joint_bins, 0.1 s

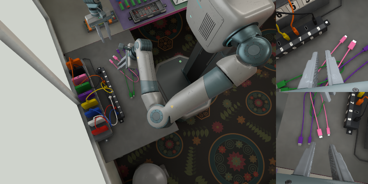R joints 76 65 -94 116 93 -61 -45, 499 -276 146, -1 38 -93, 100 4 0, 33. L joints 61 10 -94 117 31 -91 81, 493 -106 97, 45 -20 -87, -40 -91 0, 17. Torso joints 803. Base. Camera 609 388 1226, -12 -27 -96, -91 42 0

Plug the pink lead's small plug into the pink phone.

130 120 125 131 119 120 133 57 130 135 125 132 127 139 117 27 128 128 128 128
